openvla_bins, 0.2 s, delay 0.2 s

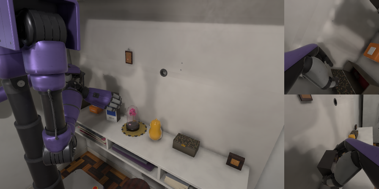R -236 44 1319, 27 28 92, 93 17 -32, 93, tips 27 21 218, 37 140 219, 6 141 219, -21 140 213, -48 139 191. L -597 -97 1487, -13 63 77, -69 49 -53, 34, tips 27 -40 218, 26 -125 220, 11 -76 129, -17 -70 116, -37 -68 105. Camera 800, 1 -90 -43

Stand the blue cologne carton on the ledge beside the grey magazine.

128 128 128 128 128 128 135 128 114 130 128 135 129 128 133 129 128 130 129 128 128 128 128 128 128 128 128 128 53 128 128 128 128 128 128 128 128 128 128 128 128 128 128 128
